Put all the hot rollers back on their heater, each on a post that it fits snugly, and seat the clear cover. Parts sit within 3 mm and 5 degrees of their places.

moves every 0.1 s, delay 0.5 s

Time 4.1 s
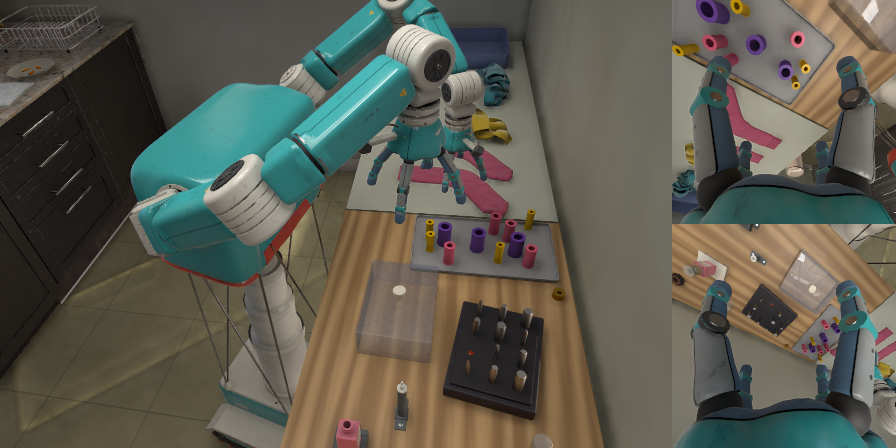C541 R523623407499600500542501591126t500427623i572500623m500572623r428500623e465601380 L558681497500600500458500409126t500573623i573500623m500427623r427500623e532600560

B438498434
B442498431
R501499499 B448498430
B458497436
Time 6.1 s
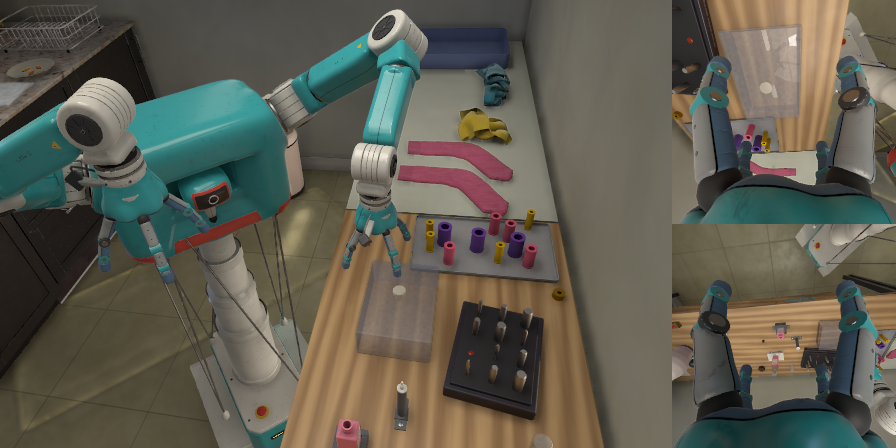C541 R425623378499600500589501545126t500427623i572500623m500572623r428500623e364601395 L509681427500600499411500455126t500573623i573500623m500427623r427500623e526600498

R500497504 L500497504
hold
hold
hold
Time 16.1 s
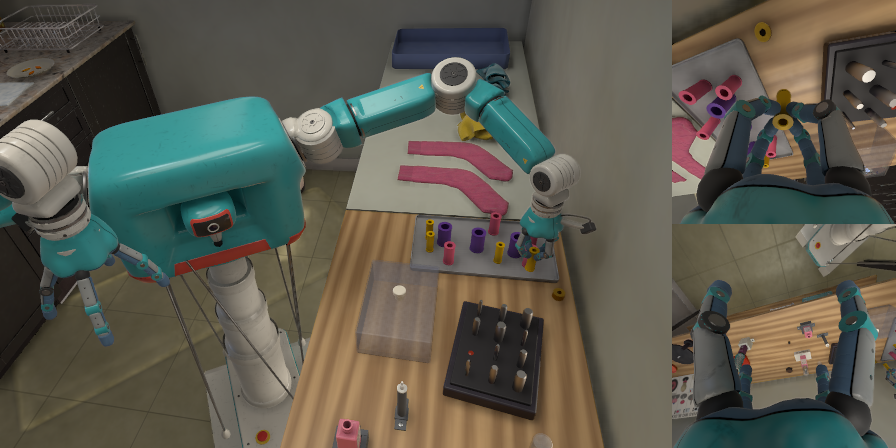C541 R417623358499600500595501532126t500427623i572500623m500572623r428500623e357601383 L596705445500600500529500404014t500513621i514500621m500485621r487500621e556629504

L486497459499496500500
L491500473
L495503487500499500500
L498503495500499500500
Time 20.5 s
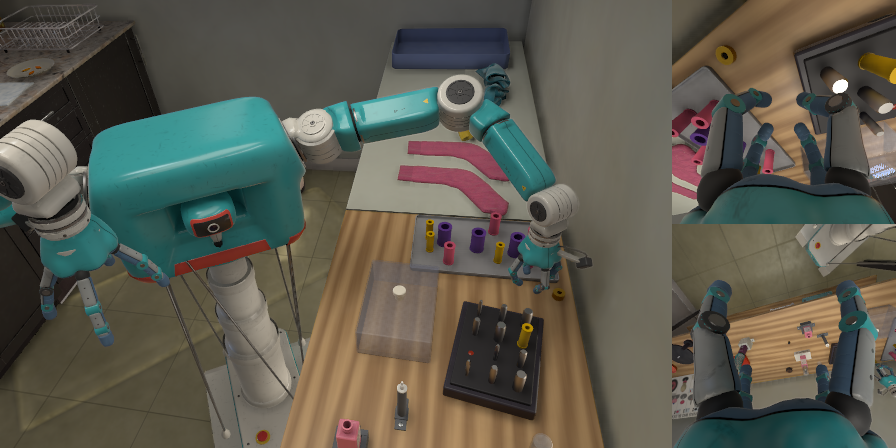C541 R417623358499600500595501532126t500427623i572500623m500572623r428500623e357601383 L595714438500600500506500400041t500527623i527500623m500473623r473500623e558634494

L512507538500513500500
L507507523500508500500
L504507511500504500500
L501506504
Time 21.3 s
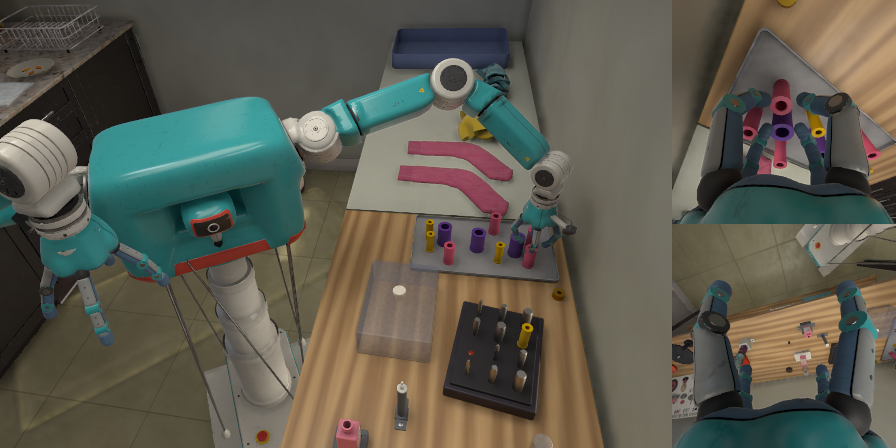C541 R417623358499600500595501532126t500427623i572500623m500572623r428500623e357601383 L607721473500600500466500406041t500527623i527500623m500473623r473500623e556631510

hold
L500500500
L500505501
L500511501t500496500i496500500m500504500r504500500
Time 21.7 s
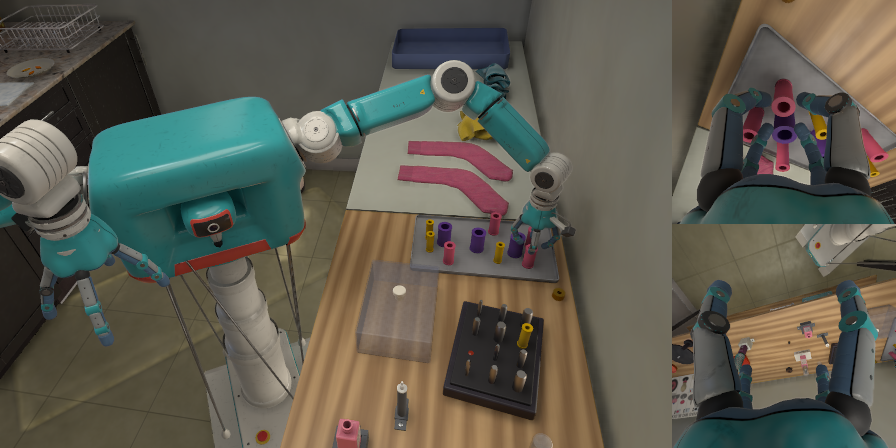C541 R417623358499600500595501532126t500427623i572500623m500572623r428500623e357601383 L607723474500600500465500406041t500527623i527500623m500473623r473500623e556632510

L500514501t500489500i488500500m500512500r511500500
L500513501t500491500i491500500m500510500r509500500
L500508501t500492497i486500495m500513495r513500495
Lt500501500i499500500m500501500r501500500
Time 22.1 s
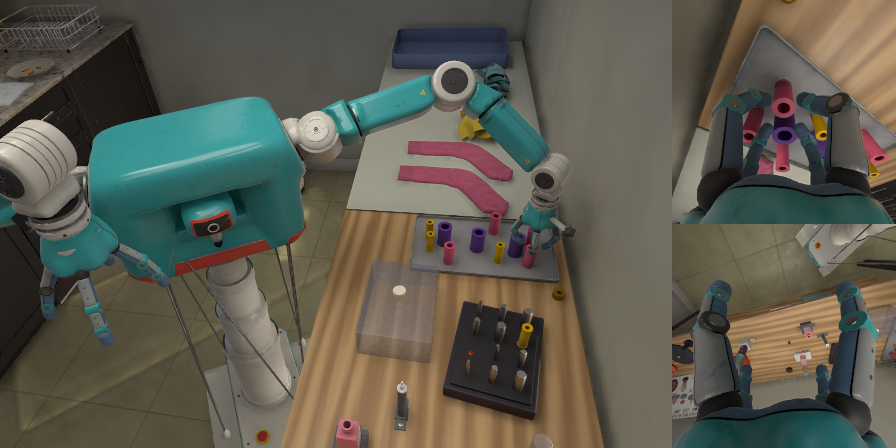C541 R417623358499600500595501532126t500427623i572500623m500572623r428500623e357601383 L607723474500600500465500406041t500527623i527500623m500473623r473500623e556632510

Lt500487494i480500490m500519490r519500490
L500498500t500475485i466500476m500534477r534500477
L498492497500499499500t500468477i458500462m500542463r542500463
L497485492500498499500
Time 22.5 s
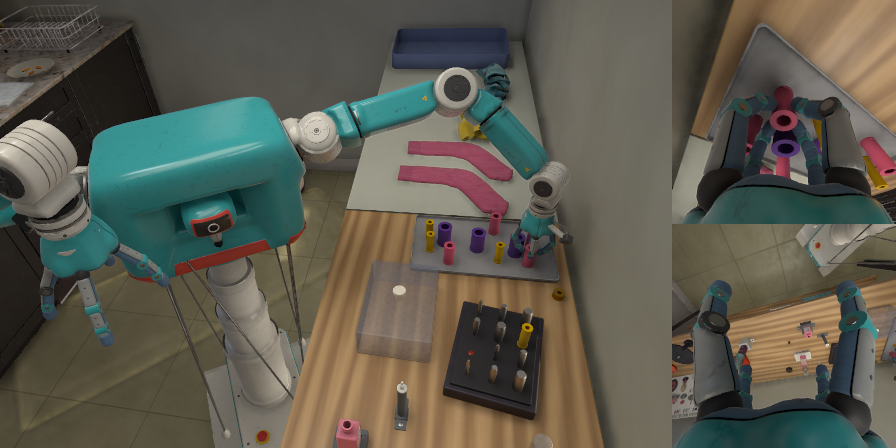C541 R417623358499600500595501532126t500427623i572500623m500572623r428500623e357601383 L607729474500600500465500406025t500519623i520500624m500480624r480500623e557634508

L492478480500494500500i459500463r540500464
L488474467500490500500
L485474459500488500500e500493491
L484475455500488500500e502495484
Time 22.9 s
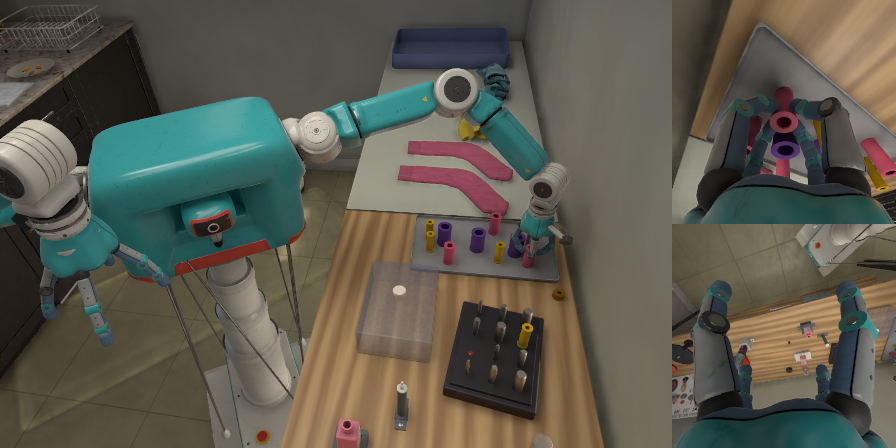C541 R417623358499600500595501532126t500427623i572500623m500572623r428500623e357601383 L607729474500600501465500406021t500517622i518500623m500482622r482500622e557635507

L484476454500487500500
L483477454500486500500
L483478453500486500500
L483479453500487500500
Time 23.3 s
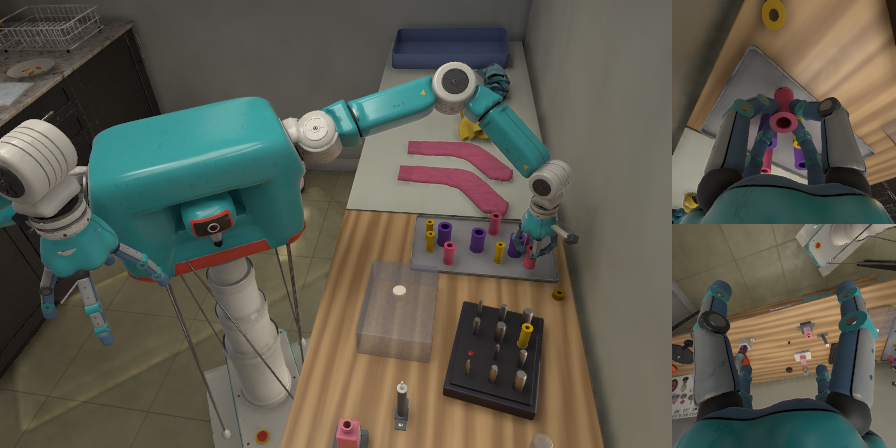C541 R417623358499600500595501532126t500427623i572500623m500572623r428500623e357601383 L603720463501600500476501403021t500517622i517500622m500482622r483500622e557632508

L484479453500487500500
L484479453500486500500
L483481453500486500500
L483483453499487500500
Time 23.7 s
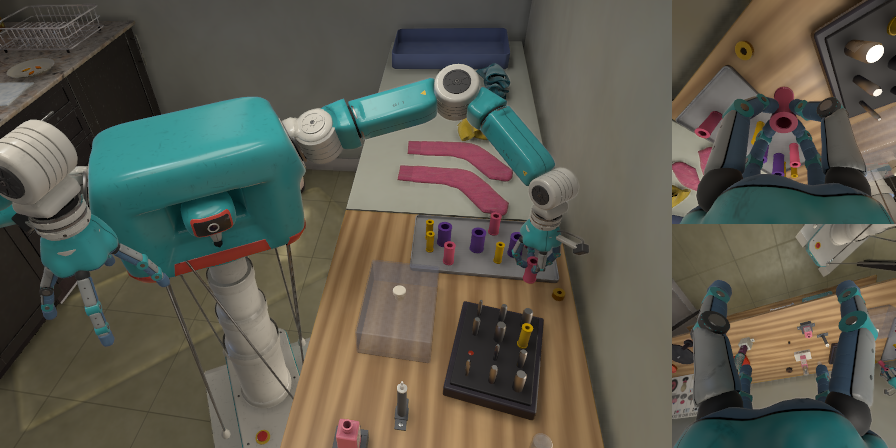C541 R417623358499600500595501532126t500427623i572500623m500572623r428500623e357601383 L596710443500600501495501400021t500517622i517500622m500482622r483500622e557631500

L484485454499487500500
L484490455500487500500
L485499459500488500500
L487507466500490499500
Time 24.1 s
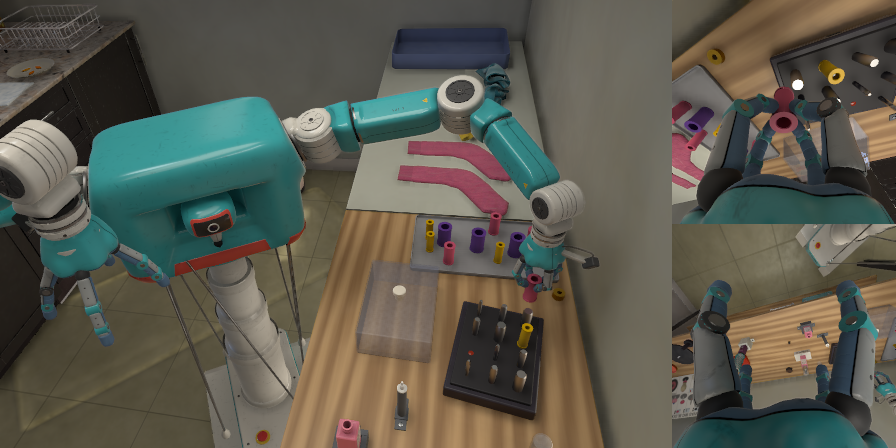C541 R417623358499600500595501532126t500427623i572500623m500572623r428500623e357601383 L589701422500600501515501401021t500517622i517500622m500482622r483500622e558631488

L492512480500494499500
L497513493
L500509500499499500500
L500504501
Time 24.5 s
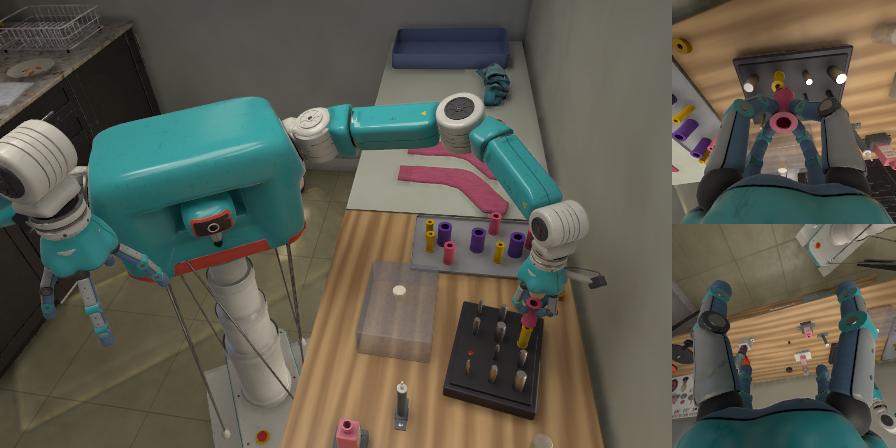C541 R417623358499600500595501532126t500427623i572500623m500572623r428500623e357601383 L582697402500600500534501406021t500517622i517500622m500482622r483500622e555632471

hold
L499499500
hold
L500499501
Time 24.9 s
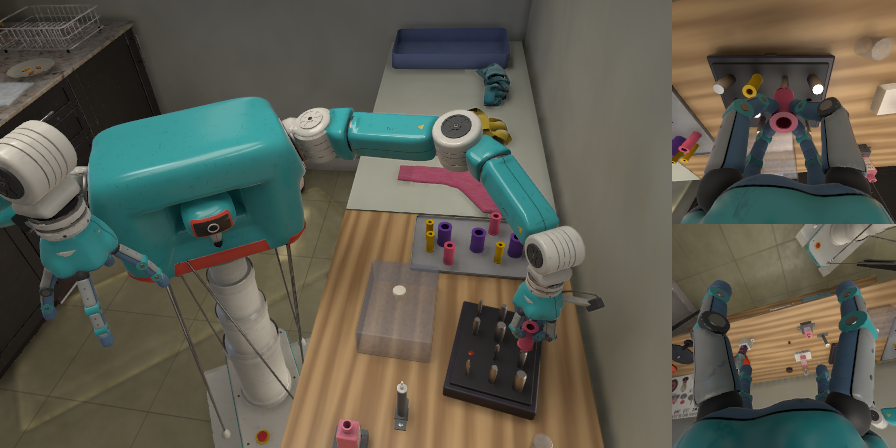C541 R417623358499600500595501532126t500427623i572500623m500572623r428500623e357601383 L579702394500600501541500409021t500517622i517500622m500482622r483500622e552636461

hold
hold
L500504501
L500509501e499501497
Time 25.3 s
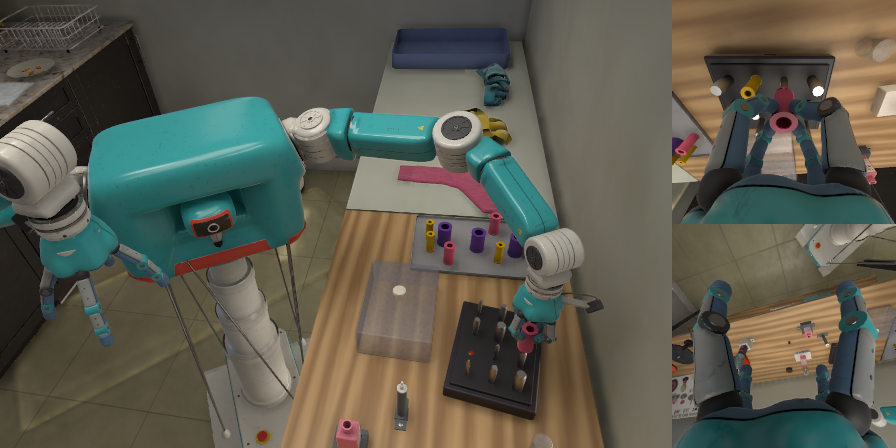C541 R417623358499600500595501532126t500427623i572500623m500572623r428500623e357601383 L579703394500600500542500409021t500517622i517500622m500482622r483500622e552637461

L500511501500500501500
L500511501
L500516501500500500500
L500520501
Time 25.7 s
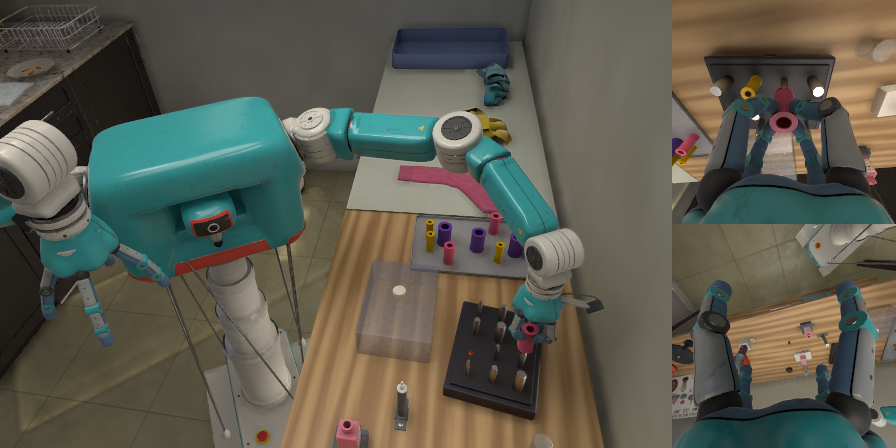C541 R417623358499600500595501532126t500427623i572500623m500572623r428500623e357601383 L579703394500600500542500409021t500517622i517500622m500482622r483500622e552637461

L500527502
L500529501
L500525501
L500518502
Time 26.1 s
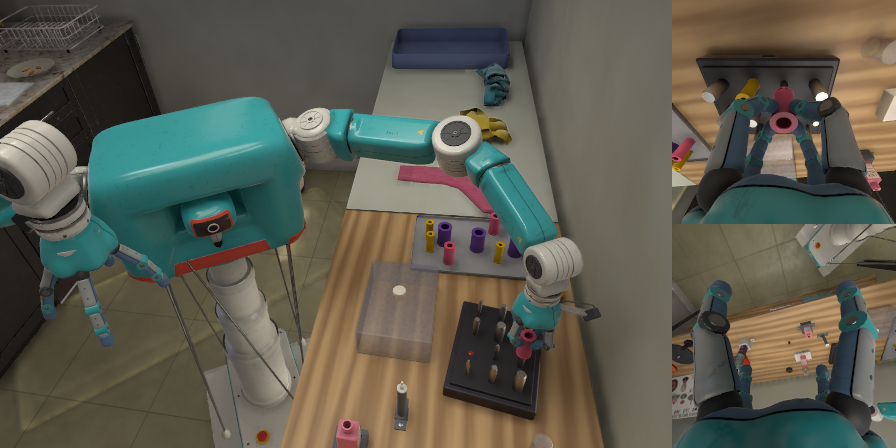C541 R417623358499600500595501532126t500427623i572500623m500572623r428500623e357601383 L579709394499600500542500409021t500517622i517500622m500482622r483500622e552638460

L500511502
hold
hold
hold
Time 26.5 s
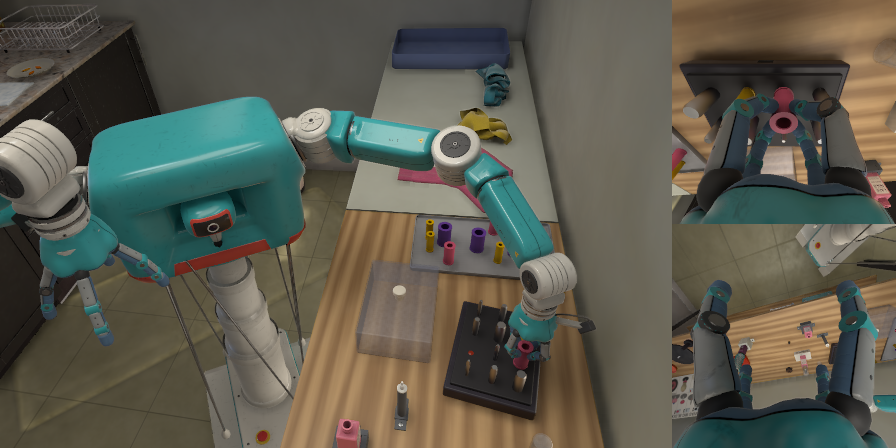C541 R417623358499600500595501532126t500427623i572500623m500572623r428500623e357601383 L579719394499600500542500409021t500517622i517500622m500482622r483500622e552643458

L500505501t500477485i466500475m500534476r533500476
L500500501t500491496i486500494m500514494r513500494
L500500501t500501500i501500500m500499500r499500500
Lt500502500i502500500m500498500r499500500
Lt500503500i503500500m500498500r498500500
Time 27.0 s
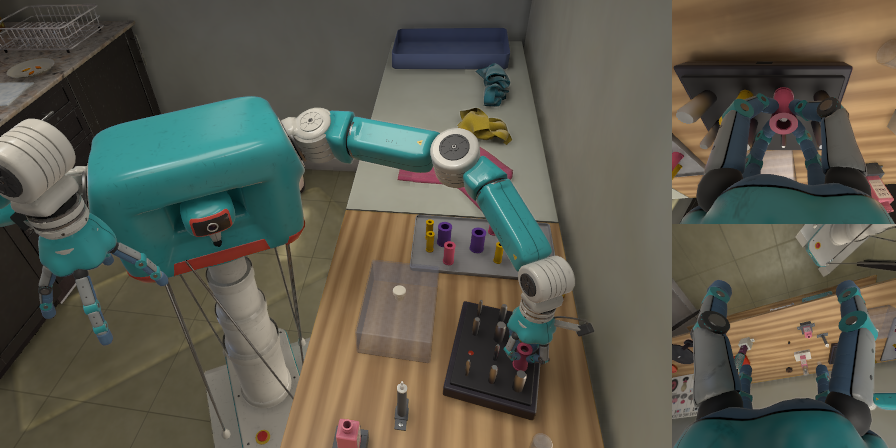C541 R416623359499600500595501532126t500427623i572500623m500572623r428500623e357601383 L579720394500600499542499409021t500517621i517500622m500482622r483500622e552645458

L500499501t500503500i503500500m500497500r497500500
L500492501t500509500i509500500m500492500r491500500
L500483503t500508500m500492500r491500500
L502476510500498500500t500506501r493500501
L505475521500497500500t500504501i505500501m500495501r495500501
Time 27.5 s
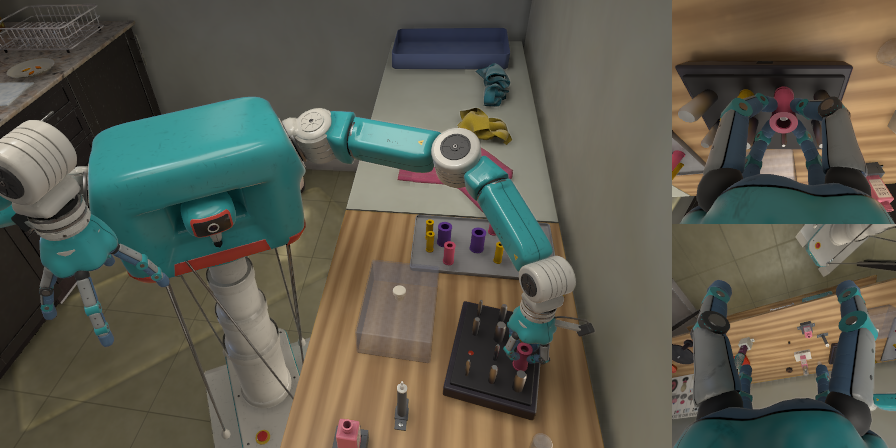C541 R417623358499600500595501532126t500427623i572500623m500572623r428500623e357601383 L579719394500600500542500409025t500519622i519500623m500480623r481500622e552644458

L508484535500495500500t500504501i504500501m500496501r496500501
L510494547500492500500i503500500
L512500553500491500500i502500500m500498500
L513503554500491500500r499500500
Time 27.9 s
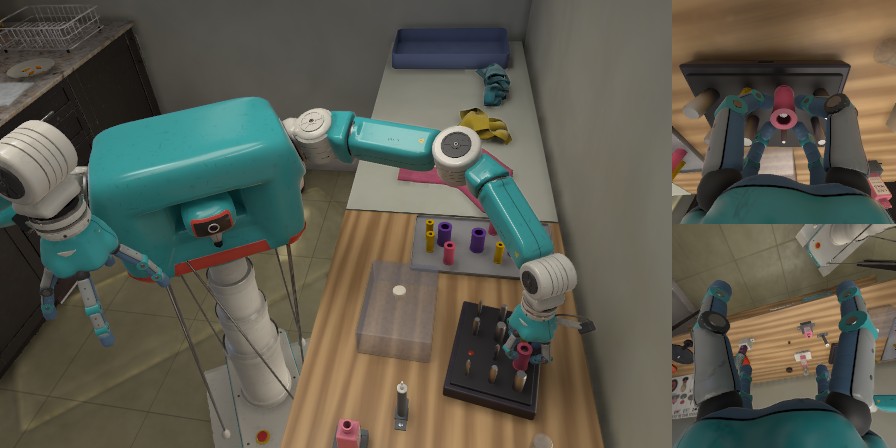C541 R417623358499600500595501532126t500427623i572500623m500572623r428500623e357601383 L579717394500600500541500409038t500526622i526500623m500475623r474500622e552643459

L512504553500491500500
L512503553500491500500
L512502553500492500500
L512503553500492500500
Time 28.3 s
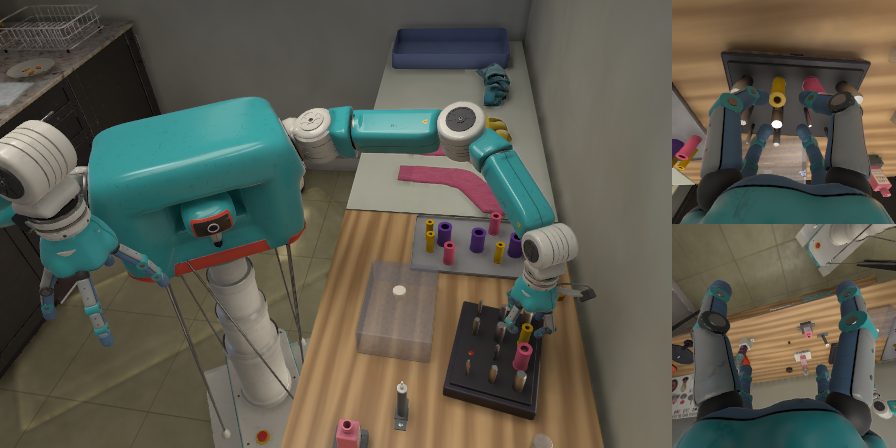C541 R417623358499600500595501532126t500427623i572500623m500572623r428500623e357601383 L583710408500600500549500413048t500531623i531500623m500470623r469500623e556636473

L512504553500491500500
L512503553500491500500
L512503553500491500500
L513503553500491500500
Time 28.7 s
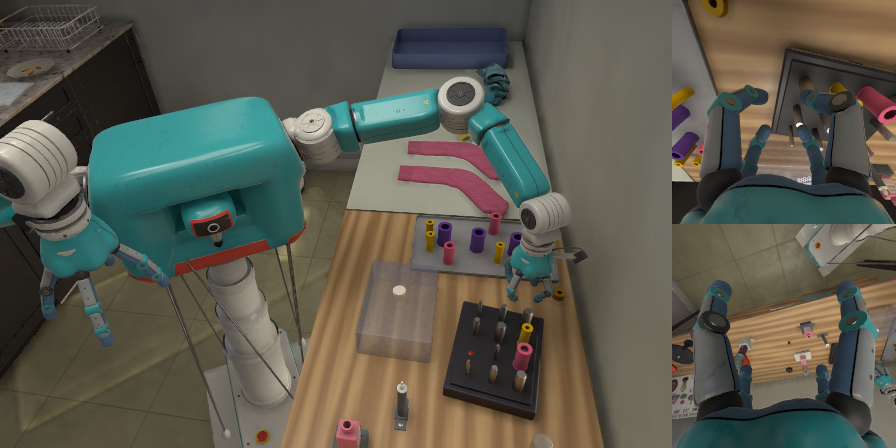C541 R417623358499600500595501532126t500427623i572500623m500572623r428500623e357601383 L588712431500600500560500420049t500532623i531500623m500469623r468500623e558633492

L512503552500492500500
L512504551501492500500
L510507543500493500500
L508511533500494500500
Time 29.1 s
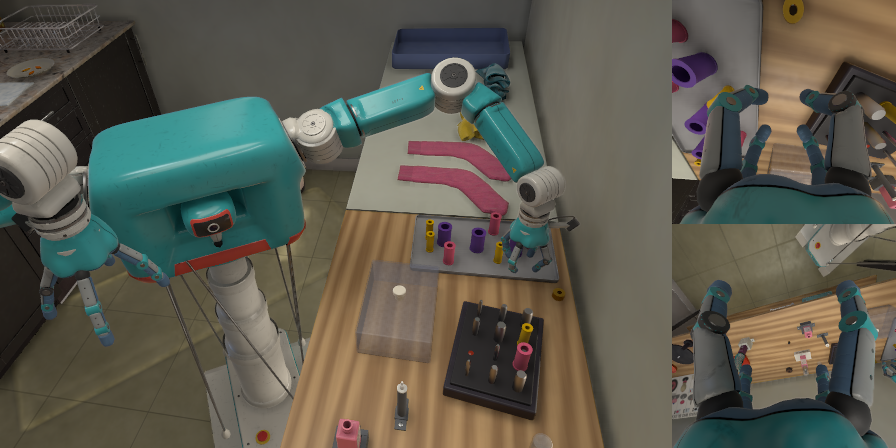C541 R417623358499600500595501532126t500427623i572500623m500572623r428500623e357601383 L594714453500600500570500428049t500532623i531500623m500469623r468500623e556629508

L504513518
L501512506
L500508501
L500504500
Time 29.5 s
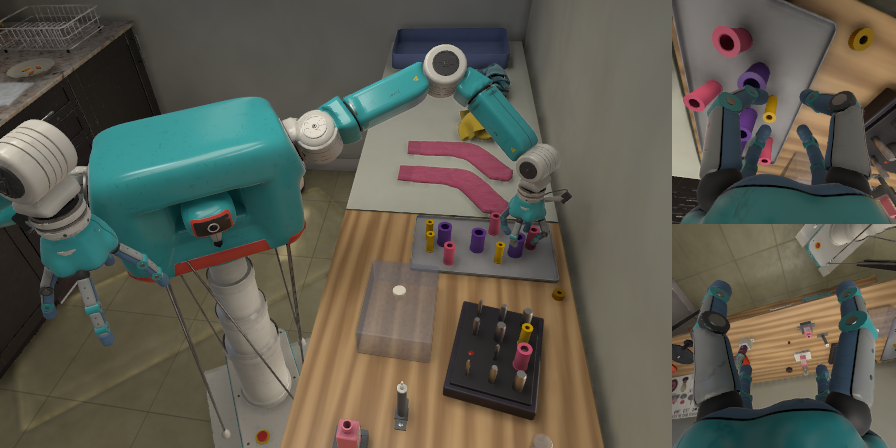C541 R417623358499600500595501532126t500427623i572500623m500572623r428500623e357601383 L599716476500600500578500438049t500532623i531500623m500469623r468500623e552626518

hold
hold
hold
L500505499
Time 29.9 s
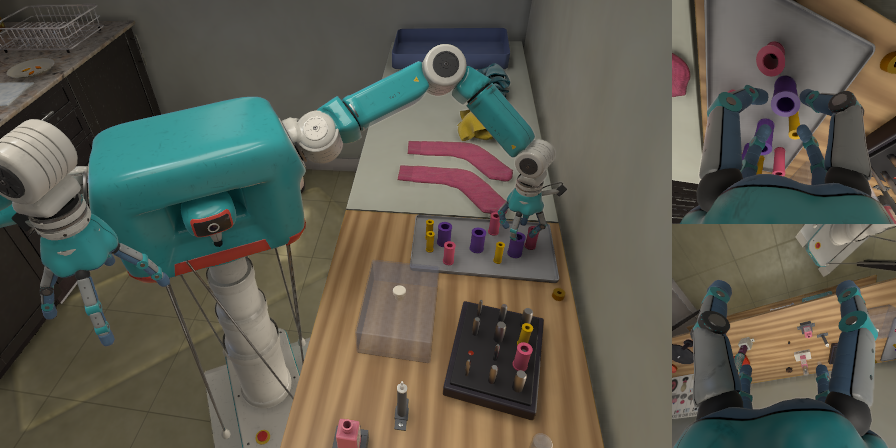C541 R417623358499600500595501532126t500427623i572500623m500572623r428500623e357601383 L602722485500600500581500442049t500532623i531500623m500469623r468500623e552626518

L500512499t500496500i496500500m500505500r505500500
L500515500t500488500i488500500m500512500r512500500
L500513500t500491497i487500496m500513496r513500496
L499508500t500498500i497500500m500503500r503500500
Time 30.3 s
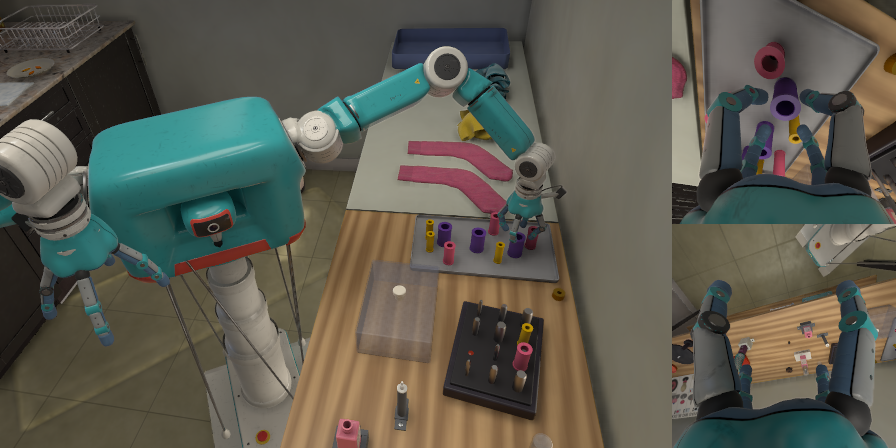C541 R417623358499600500595501532126t500427623i572500623m500572623r428500623e357601383 L602723485500600500581500442049t500532623i531500623m500469623r468500623e552627518

Lt500498499i496500499m500504499r504500499
Lt500484494i478500490m500522490r522500490
L500498501t500472484i462500475m500538475r538500475
L500491499t500468478i457500465m500542465r543500465
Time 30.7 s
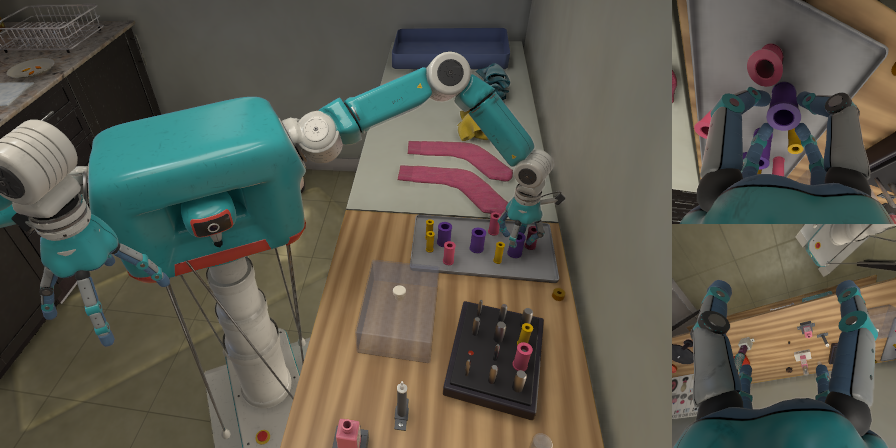C541 R417623358499600500595501532126t500427623i572500623m500572623r428500623e357601383 L602728484500600500581500442037t500525623i526500623m500474623r474500624e554628515

L499484494500501500500
L496478481500505500500i459500466
L493475467500508500500r541500466
L491476457500510500500
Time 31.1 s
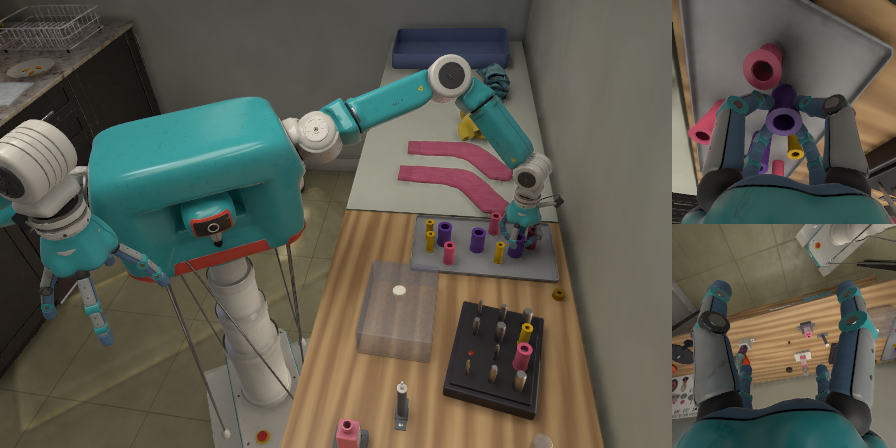C541 R417623358499600500595501532126t500427623i572500623m500572623r428500623e357601383 L602730484500600500581500442031t500522622i522500622m500478622r478500622e554629514

L490479452500511500500
L489480450500512500500
L489481450500512500500e506502477
L490481451500512501500
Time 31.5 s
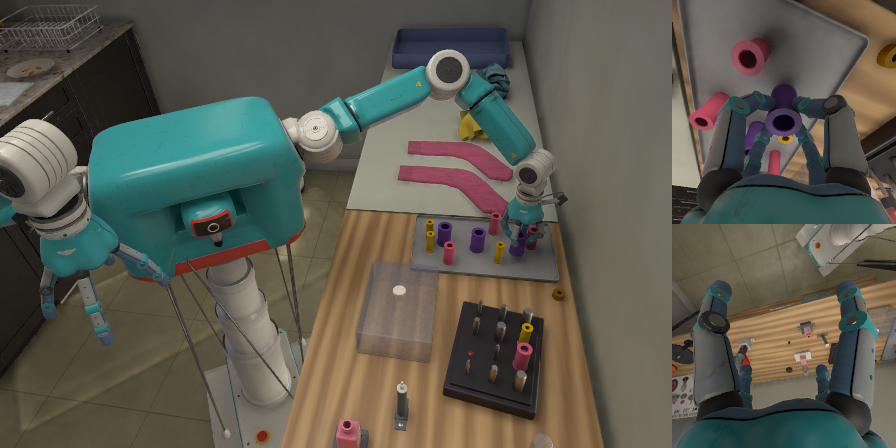C541 R417623358499600500595501532126t500427623i572500623m500572623r428500623e357601383 L601723478500600500578500438029t500521622i522500622m500479622r479500622e553628516

L490480450500511500500
L490482451500511500500
L490482451499512500500
L490483454499511500500
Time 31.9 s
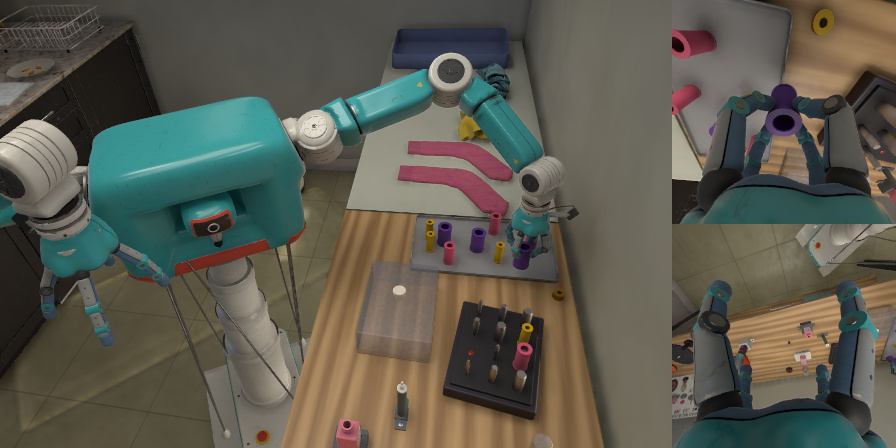C541 R417623358499600500595501532126t500427623i572500623m500572623r428500623e357601383 L596714458500600501567500426029t500521622i522500622m500479622r479500622e555628511

L491487460500509500500
L494494473500506500500e499501475
L497500486500504500500
L499501494
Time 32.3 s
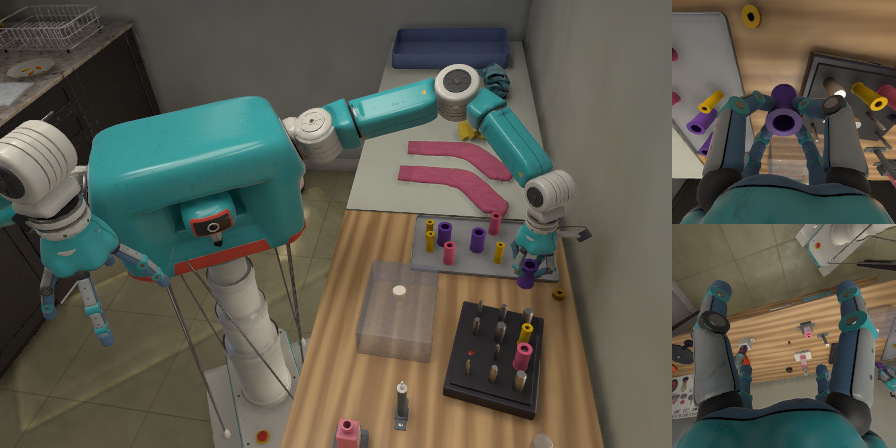C541 R417623358499600500595501532126t500427623i572500623m500572623r428500623e357601383 L592706436500600501553501415029t500521622i522500622m500479622r479500622e557630498

L499500498499501500500
L499500499
hold
hold
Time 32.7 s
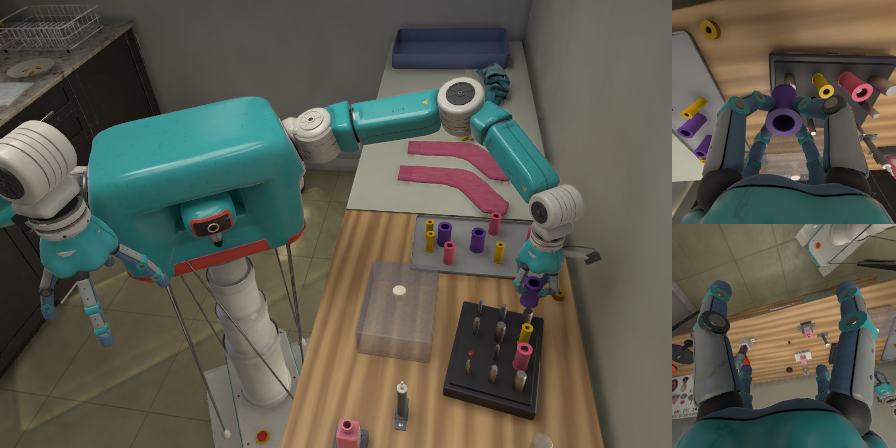C541 R417623358499600500595501532126t500427623i572500623m500572623r428500623e357601383 L588702421500600501543501410029t500521622i522500622m500479622r479500622e558631485

hold
hold
hold
L500498502
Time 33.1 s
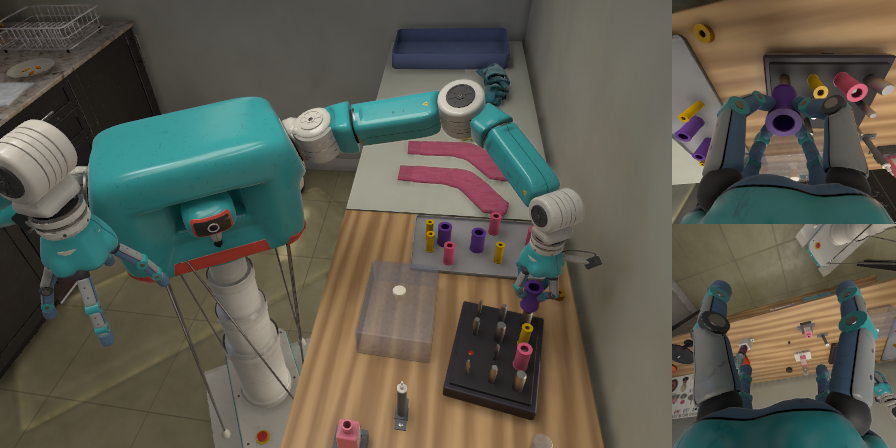C541 R417623358499600500595501532126t500427623i572500623m500572623r428500623e357601383 L588703420500600500541500409029t500521622i522500622m500479622r479500622e557632484

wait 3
L500504500501500500500
L501510499
L501512499
L500512500
L499516501
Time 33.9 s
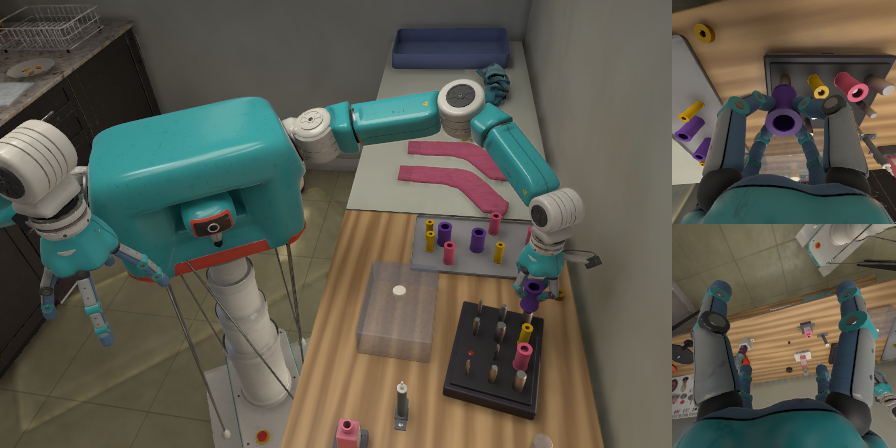C541 R417623358499600500595501532126t500427623i572500623m500572623r428500623e357601383 L588703420500600500542500409029t500521622i522500622m500479622r479500622e557632484

L500520501
L500526501
L500529502
L500525502
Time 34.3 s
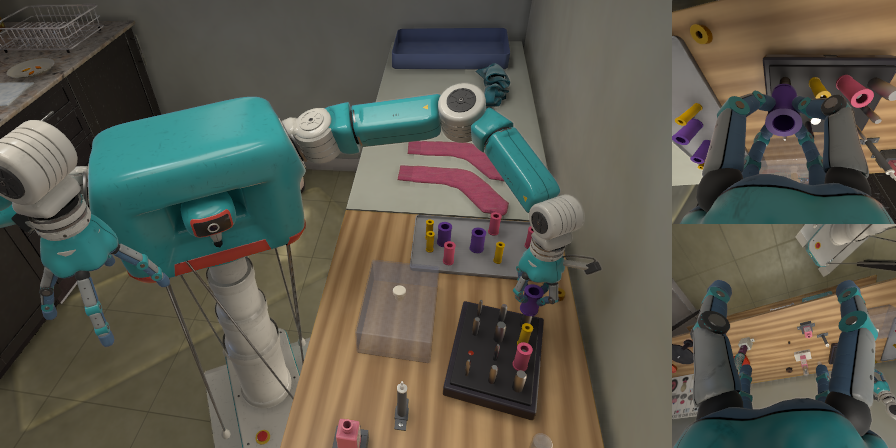C541 R417623358499600500595501532126t500427623i572500623m500572623r428500623e357601383 L589707419500600501542501409029t500521622i522500622m500479622r479500622e558633482

L500519502
L500511502
hold
L500511501
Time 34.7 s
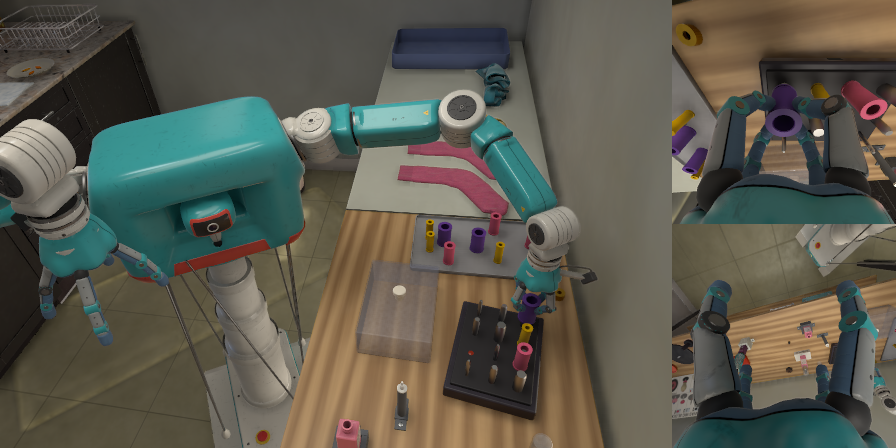C541 R417623358499600500595501532126t500427623i572500623m500572623r428500623e357601383 L588715419500600500542500409029t500521622i521500622m500479622r479500622e558636480

hold
L500510502t500476486i466500477m500534477r534500477
L500505501t500491497i487500495m500513495r513500495
L500501501t500501500i500500501m500500501r500500501
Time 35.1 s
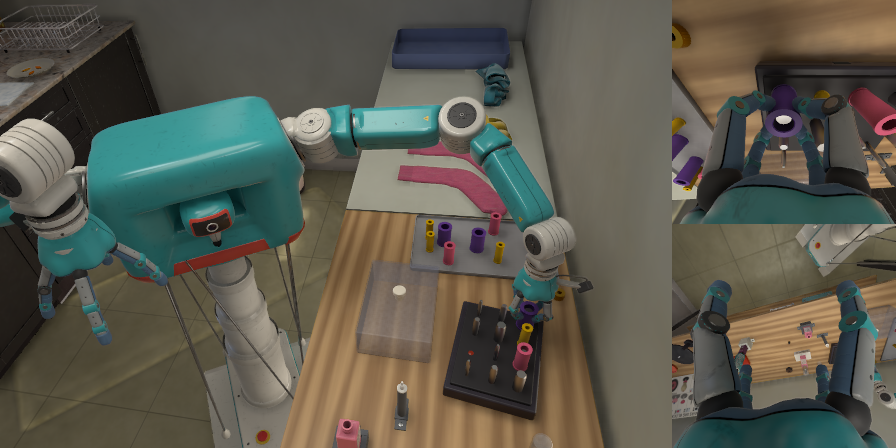C541 R416622359499600500595501532126t500427623i572500623m500572623r428500623e357601383 L588720419500600500542500409029t500521621i521500622m500479622r479500622e558639479

L500500502t500502500i501500500m500498500r498500500
Lt500503500i502500500m500498500r498500500
L500501501t500503499i503500499m500497499r497500499
L500499501t500508500i509500500m500491500r491500500
L500491501t500508501r490500500
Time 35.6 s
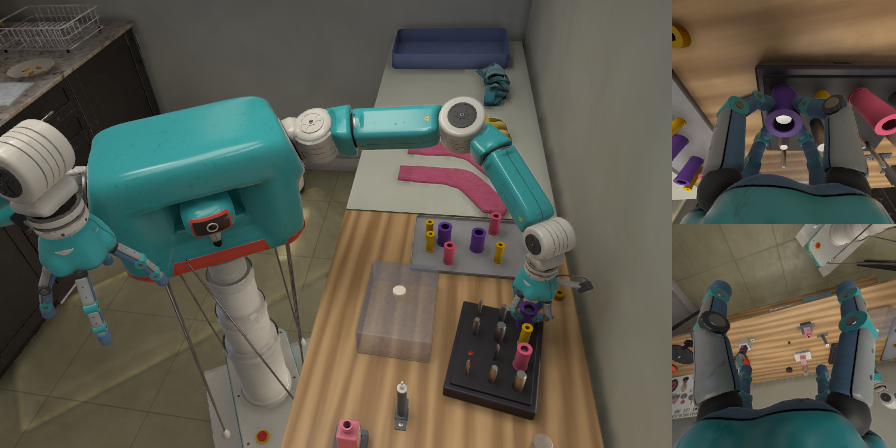C541 R416623358499600500595501532126t500427623i572500623m500572623r428500623e357601383 L588720419500600500542500409029t500522622i522500622m500478622r479500622e558639479

L500483502t500506501r493500501
L500477508500501500500t500502501i503500501m500497501
L502477517500503500500t500497501i497500501m500503501r504500501
L505485531500505500500
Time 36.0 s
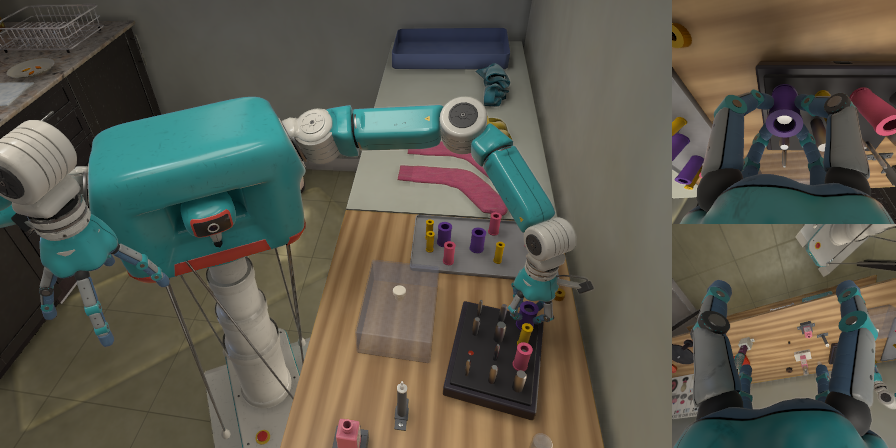C541 R417623358499600500595501532126t500427623i572500623m500572623r428500623e357601383 L589720419500600501542501409036t500525622i524500622m500476622r475500622e558639479

L506495544500507500500t500496500i495500500m500505500r505500500
L507502551500508500500t500491497i487500496m500513496r513500496
L507505552499508500500t500498499i498500499m500502499r502500499
L507506552500508501500t500500501i501500500m500499500
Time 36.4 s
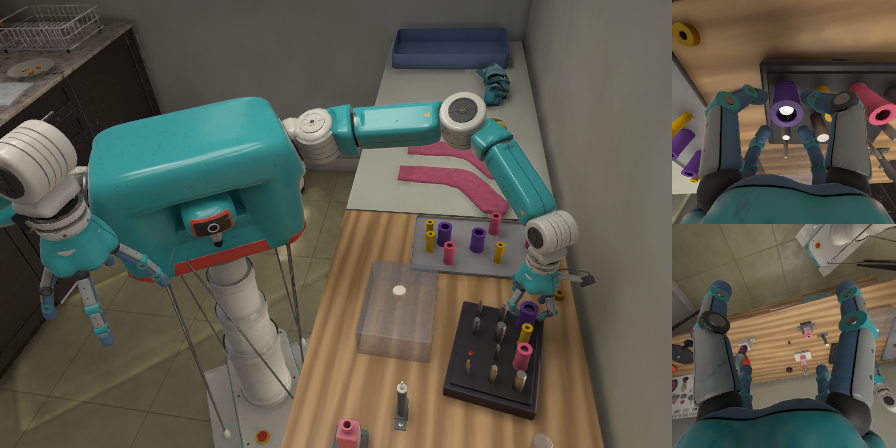C541 R417623358499600500595501532126t500427623i572500623m500572623r428500623e357601383 L589715421500600501541501409051t500532623i532500623m500468623r467500623e558636482

L507505552500508501500r496500502
L507505551500508500500
L507506551500508500500i501500501m500499501
L507506552500508500500
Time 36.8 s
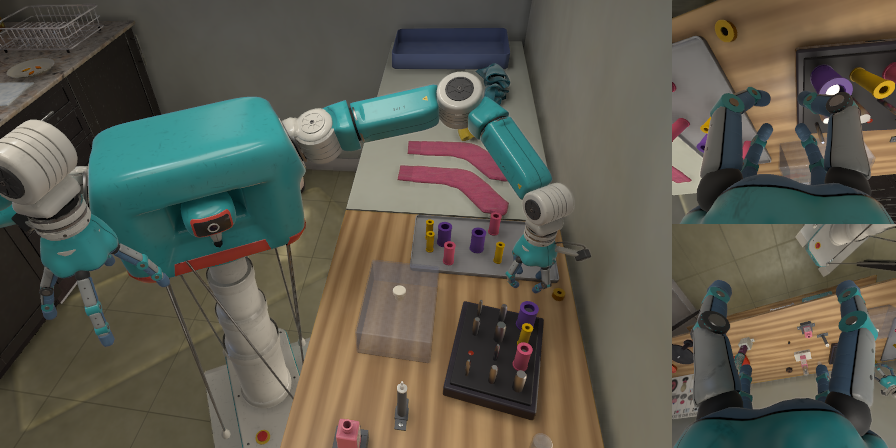C541 R417623358499600500595501532126t500427623i572500623m500572623r428500623e357601383 L591712437500600501532501405041t500527623i527500623m500473623r473500623e558632496

L507506552500508500500t500500499
L507505551500508500500
L507505550499508500500
L507506545499507500500
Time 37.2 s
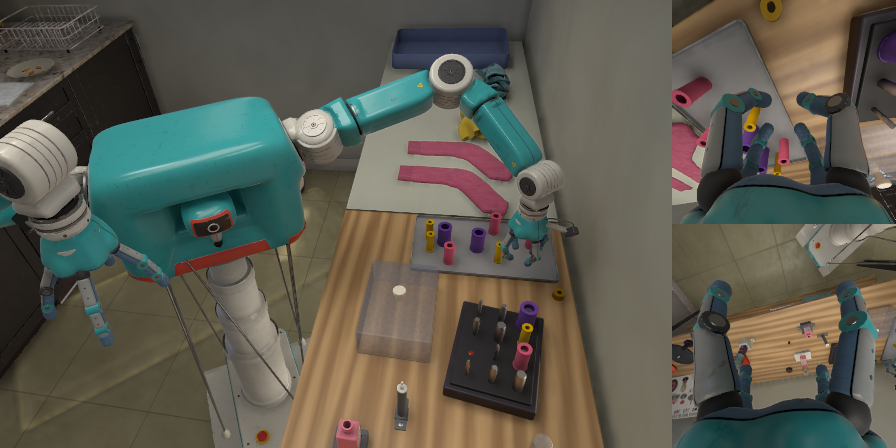C541 R417623358499600500595501532126t500427623i572500623m500572623r428500623e357601383 L595715459500600501521500402041t500527624i527500623m500473623r473500623e555628511

L506507537500506500500e496500509
L503507523
L501507510500502500500
L500505504
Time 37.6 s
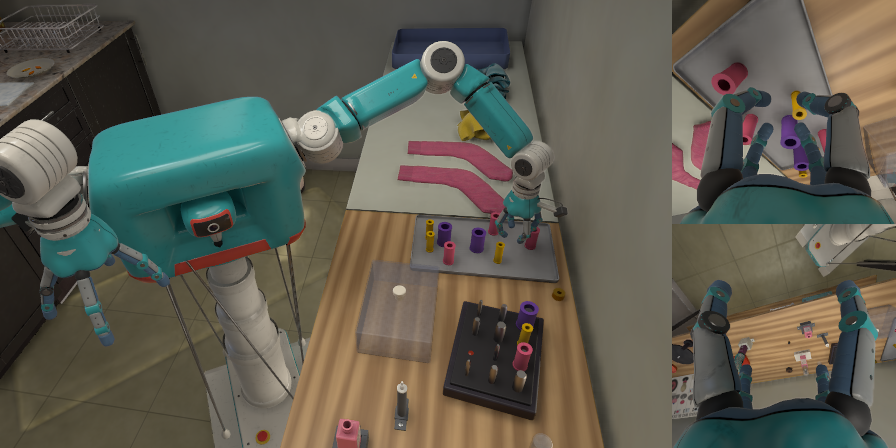C541 R417623358499600500595501532126t500427623i572500623m500572623r428500623e357601383 L598718482500600501509501400041t500527623i528500623m500472623r473500624e551624520

L500503502
hold
hold
hold
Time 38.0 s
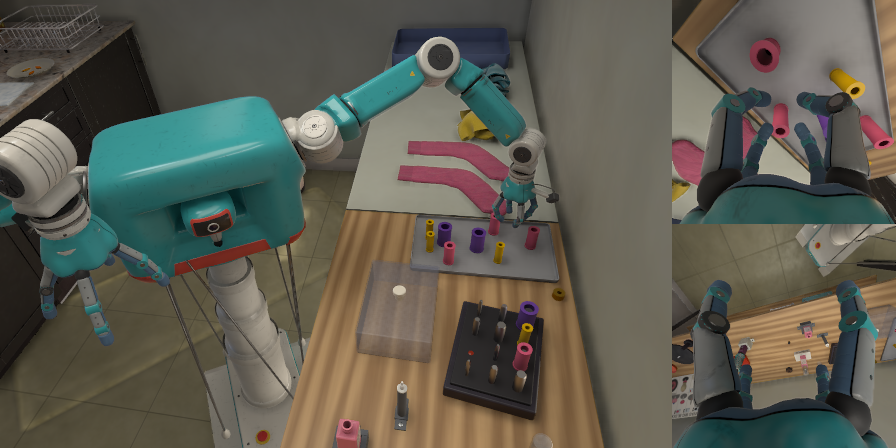C541 R417623358499600500595501532126t500427623i572500623m500572623r428500623e357601383 L601721497500600500500500400041t500527623i528500623m500472623r473500624e549623524

hold
hold
L500499499
hold
